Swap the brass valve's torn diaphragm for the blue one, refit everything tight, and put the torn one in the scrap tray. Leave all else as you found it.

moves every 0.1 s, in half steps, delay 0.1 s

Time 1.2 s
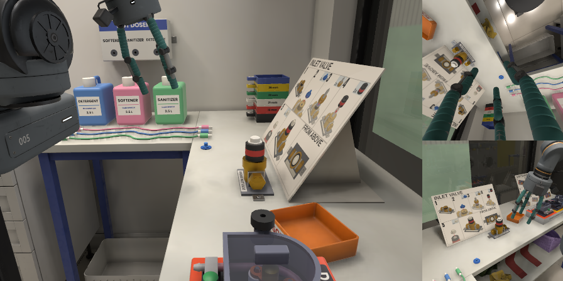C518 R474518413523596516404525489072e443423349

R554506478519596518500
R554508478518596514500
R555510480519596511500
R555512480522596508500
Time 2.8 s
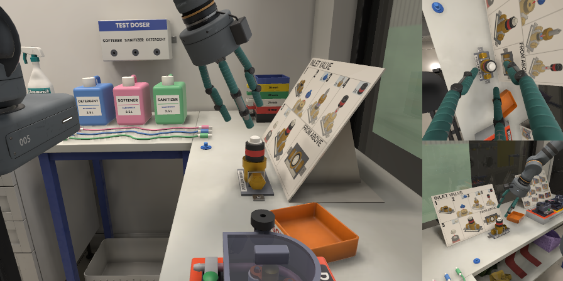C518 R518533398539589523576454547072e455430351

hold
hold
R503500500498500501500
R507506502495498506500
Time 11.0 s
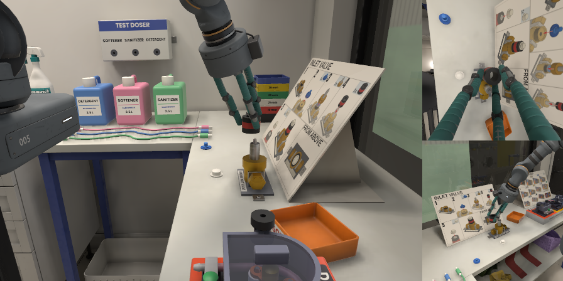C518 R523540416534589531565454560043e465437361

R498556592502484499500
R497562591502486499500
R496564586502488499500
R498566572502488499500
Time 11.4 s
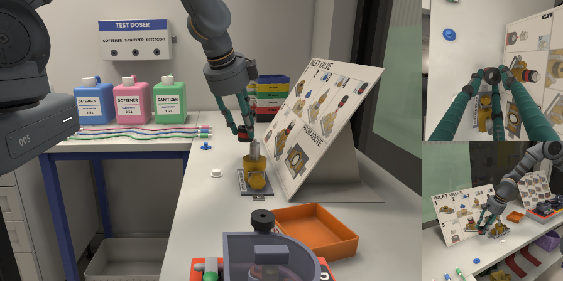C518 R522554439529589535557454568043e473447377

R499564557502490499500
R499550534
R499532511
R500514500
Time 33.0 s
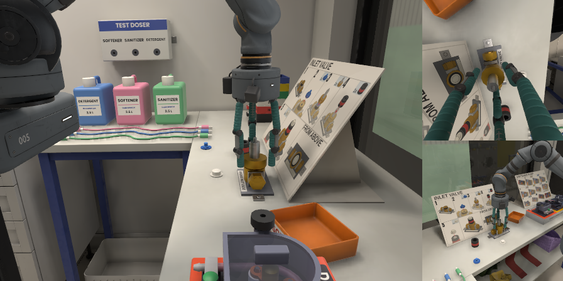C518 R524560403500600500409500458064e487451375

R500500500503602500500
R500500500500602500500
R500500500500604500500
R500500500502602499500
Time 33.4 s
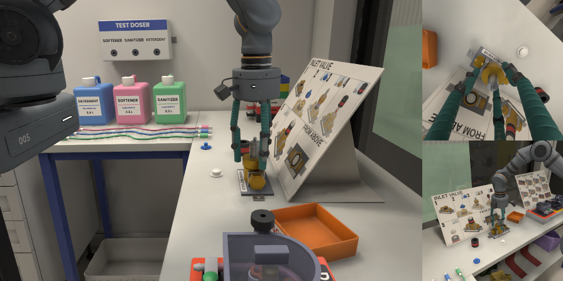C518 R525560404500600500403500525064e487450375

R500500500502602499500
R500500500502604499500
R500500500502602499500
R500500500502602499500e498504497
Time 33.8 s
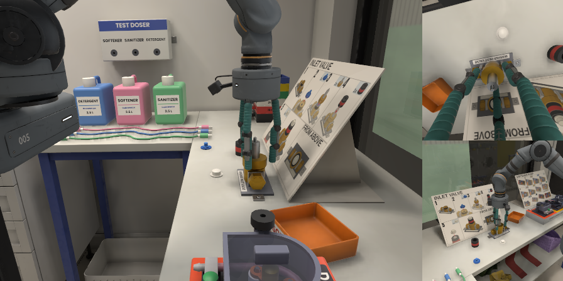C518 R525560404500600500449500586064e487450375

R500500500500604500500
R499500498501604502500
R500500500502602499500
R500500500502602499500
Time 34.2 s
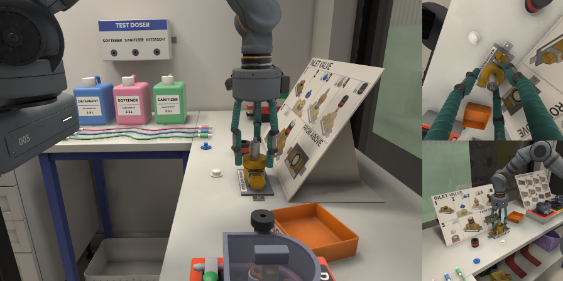C518 R525560404499600500534500594064e488451375

R500498500502602499500
R500500500502604499500
R500500500500596500460
R500500500500560500460
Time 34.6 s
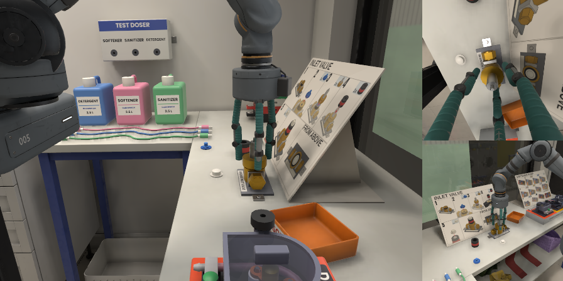C518 R525560404500600500590500543064e487450375

R500500500500522500460
R500500500500504500460
R500500500500498500490
R500500500499498498490
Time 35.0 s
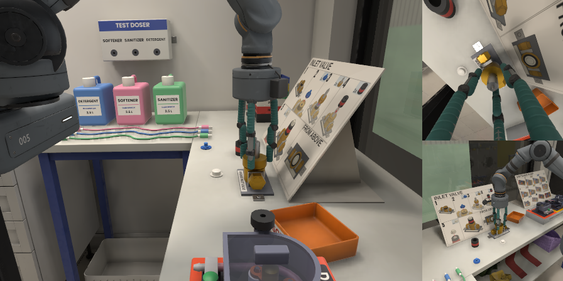C518 R524560404500600500599500516054e488450376

R500500500499492498490
R500500500500456500500
R500500500500418500500
R502500499500400500500e498504494
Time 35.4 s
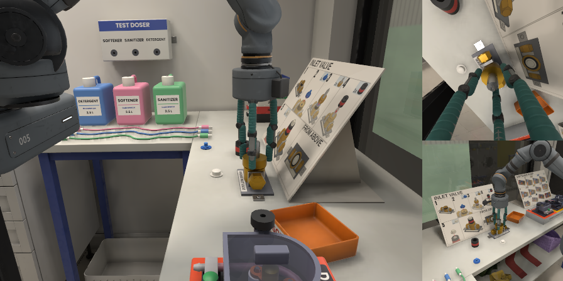C518 R524560404500600500595500530054e488450376

R502500499498398501500
R502500499497398500500
R502500499497398500500
R502500499497396500500
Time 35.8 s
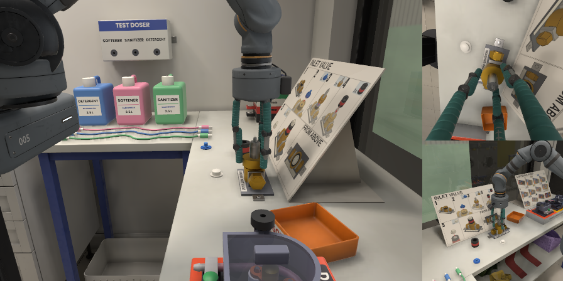C518 R524560404500600500548500588054e487450375

R502500499497396500500
R502500499497398500500
R502500499497398500500
R502500499497396500500
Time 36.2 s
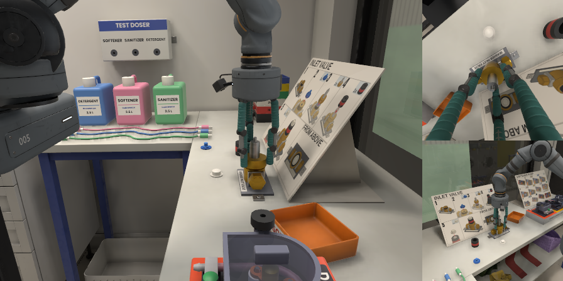C518 R524560404500600500472500596054e487450375

R502500499497396500500
R502500499497398500500e499508498
R502500499497398500500
R502500499497396500500
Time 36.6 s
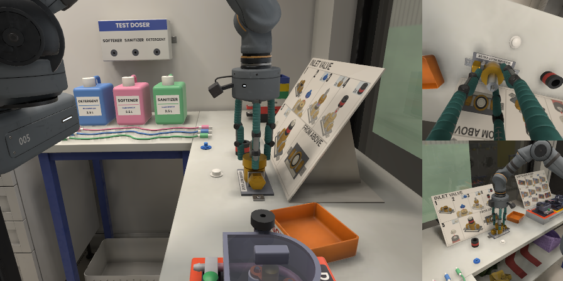C518 R524560404500600501413500549054e487450375

R502500499497396500500
R502500499497398500500
R502500499497398500500
R502500499496398498500
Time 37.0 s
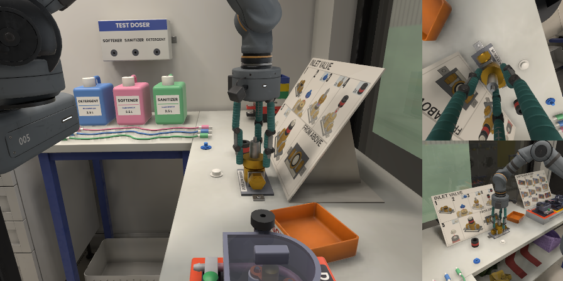C518 R524560404499600501404500473054e487450374

R502500499496402498500
R502498499496424498500
R502496499497448500500
R500494500497460500500
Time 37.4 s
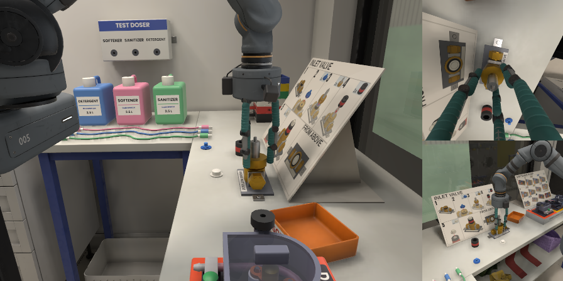C518 R524560404500600501443500418054e487450375

R500494500500466500500
R500496500500480500500
R500498500
hold
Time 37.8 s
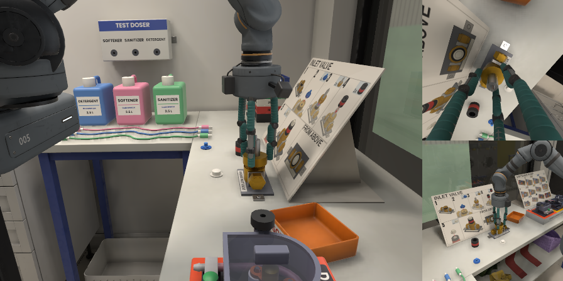C518 R525559404500600500464500407054e487450375

hold
R500476500
R496454505
R483458524500494500500
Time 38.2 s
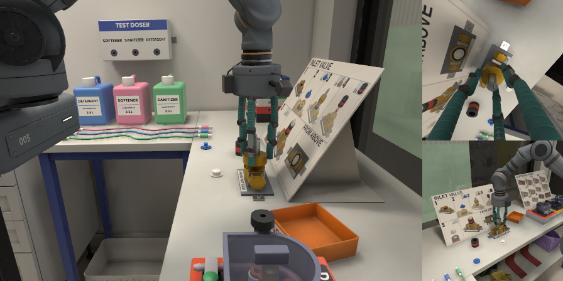C518 R524558404500600500465500406054e486449375

R466478547500486500500
R454508568500482500500
R447530579500480500500
R445548579500478500500e486528557
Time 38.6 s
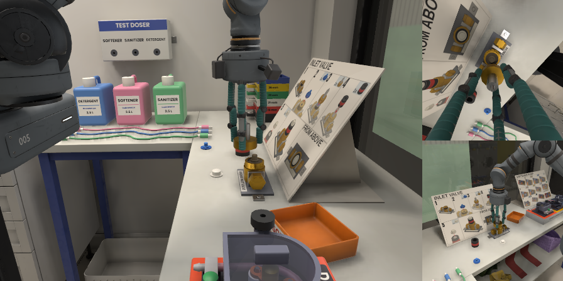C518 R518552413500600500473500404054e482446379

R448556573500478500500
R457560562501482502500
R467558549503486500500
R482548526
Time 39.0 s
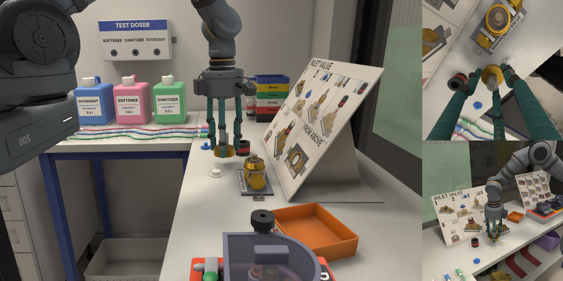C518 R508562426500600499487499401054e480452392

R493532508
R499514498
hold
hold
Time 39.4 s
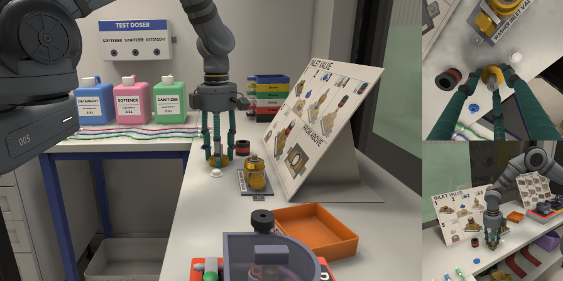C518 R504571431500600500491500400054e480457396

R500502500498500501516
hold
hold
hold
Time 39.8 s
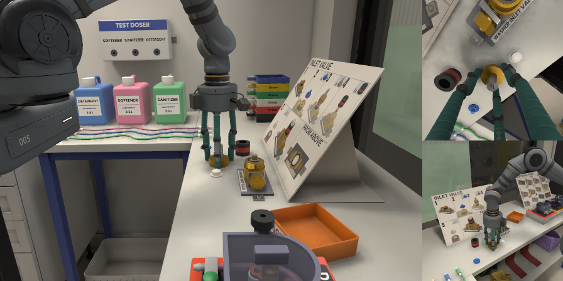C518 R504572431499600500491500400062e480457396

hold
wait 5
R502502499
hold
hold
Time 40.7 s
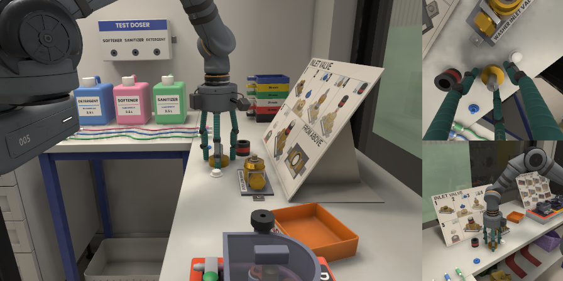C518 R504572431499600500491500400070e480457396

hold
R500476500
R500448500
R504430492499502498500
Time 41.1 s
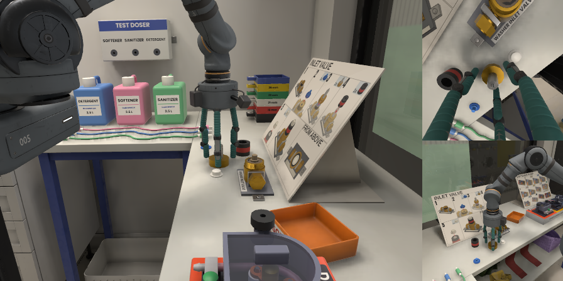C518 R504568431500600500491500400070e480456396

R512426480499504498460
R531434455500512500460
R549448429500520500460
R561468412500524500465
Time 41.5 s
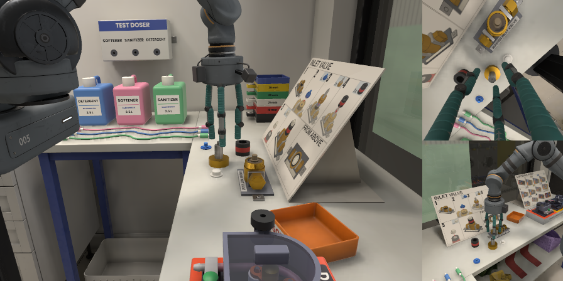C518 R507555427500600500487500401062e478447388

R563488408498526501500
R556512419498524501500
R546528436500518500500
R529536462500510500500
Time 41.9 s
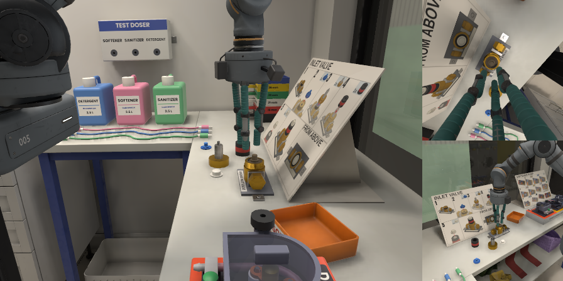C518 R522553407500600500467500406028e483446377

R509536485500504500482
R500522500499500498500
R498506501499498498500
hold
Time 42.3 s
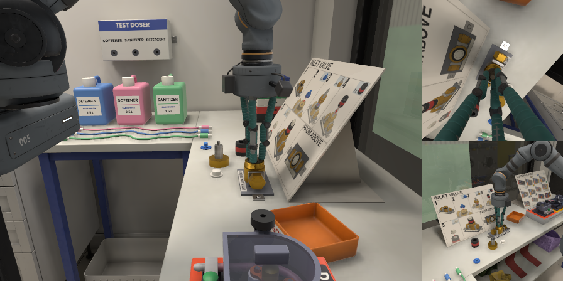C518 R525558404500600500465500406013e487449375

R500500500
hold
R500500500500500500497
R500496500
R502480496
R505466486502504496500
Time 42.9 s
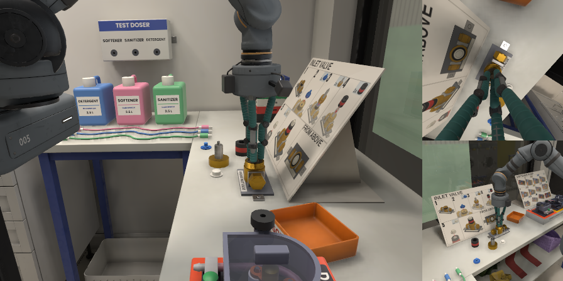C518 R524558404500600500465500406012e487449375

R513466455507510489500
R521476423511516481500
R527486401513522477500
R529494394514524476500e464484409
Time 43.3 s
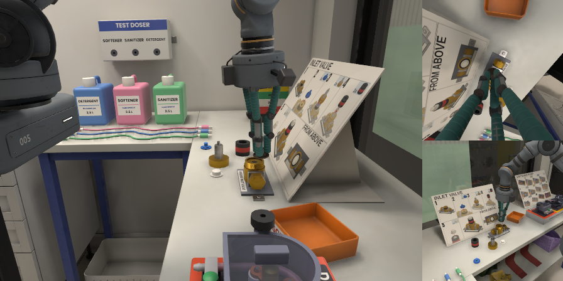C518 R527552394508600504459507409012e482443365

R530500395513524475500e466494415
R529504394510522474500
R527510395509522475500
R528516399507522479500
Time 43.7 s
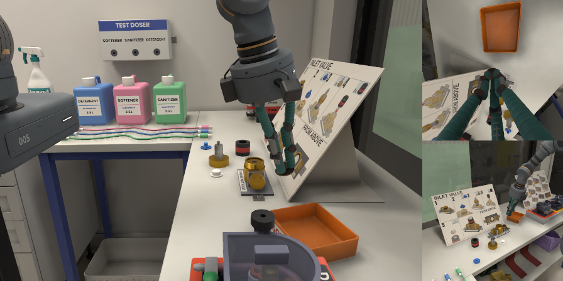C518 R534552371528595511446525419012e474441347

R523528416503518488500
R516534436501512494500
R509524465
hold
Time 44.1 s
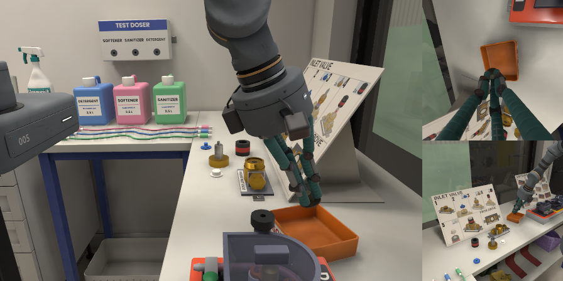C518 R540557353539592509439533428012e475444337

hold
hold
R508516497
R509532493
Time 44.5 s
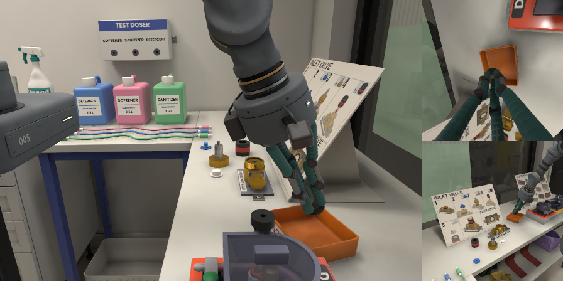C518 R540558352539591509439533428012e475445336

R508538494
R505536496
R500530500
R500522500
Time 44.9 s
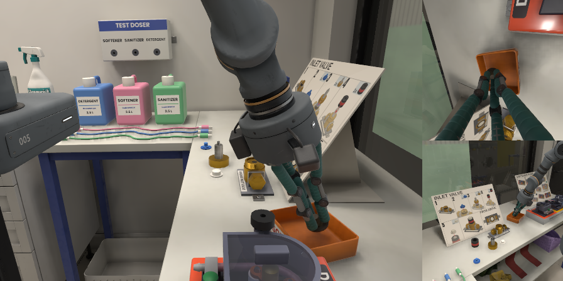C518 R542566350539592509439533428012e479451336

R500512500
R498504501500500500515
hold
R500500500
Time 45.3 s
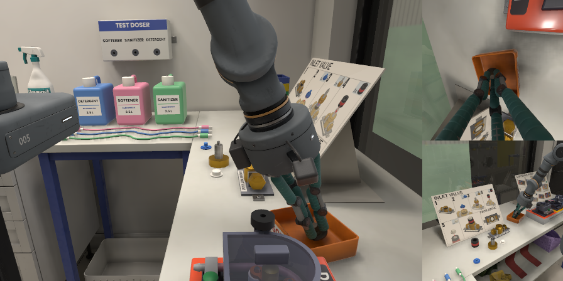C518 R542569350539591509439533428012e480453336

hold
hold
hold
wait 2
R497478500
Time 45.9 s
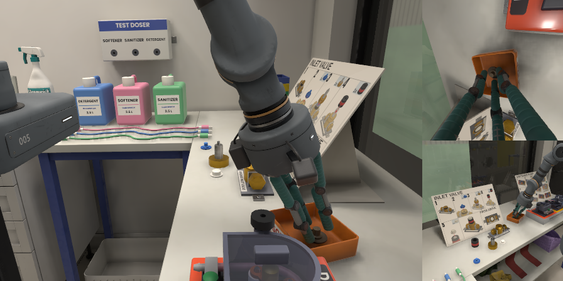C518 R542569350539592509439533428027e480453336

R494454502
R488452520500496500500
R481462540500490503500
R474472568499482506500
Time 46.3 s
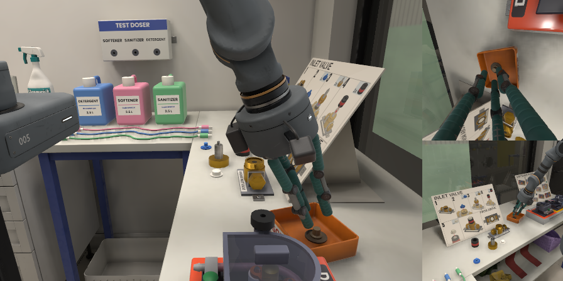C518 R540561352539591509439534428027e476447336

R468480589501476507500
R462484601499472508500
R462484601499472511500
R462488601497472512500
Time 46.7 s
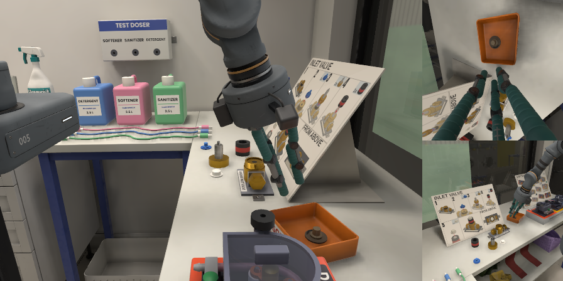C518 R533556370533593515451531418027e473443344

R465490601497470512500
R462492601497470512500
R463492599496470511500
R463494599495470509500
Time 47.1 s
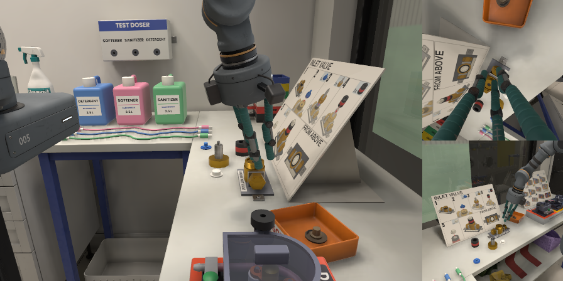C518 R524554391520596518468524409027e473442355

R463496599493470511500
R463498599492470509500
R463498599492470506500
R463500599492470506500
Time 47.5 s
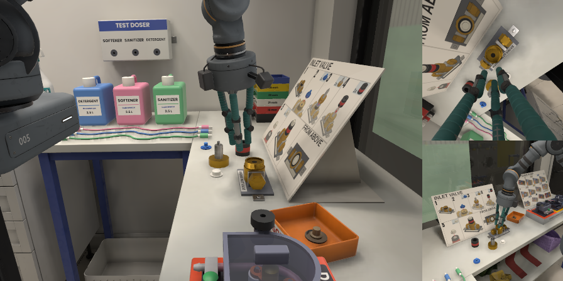C518 R515553413509598516488517402027e475443370

R463502599491470505500
R465504598491472505500
R463506599490472503500
R464510597488472501500
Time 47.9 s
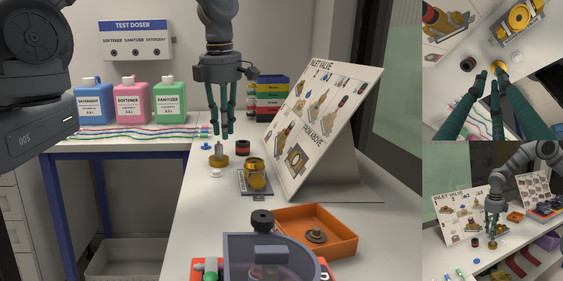C518 R507553435502599511510510401027e476447387

R464516597488474501500
R467524594490476500500
R469534590494478499500
R478546563497486500500
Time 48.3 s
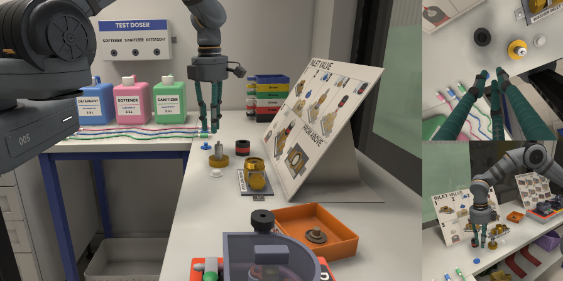C518 R498556456499600502530502405027e475454408

R489550534499492498500
R497532512
R500510503
hold
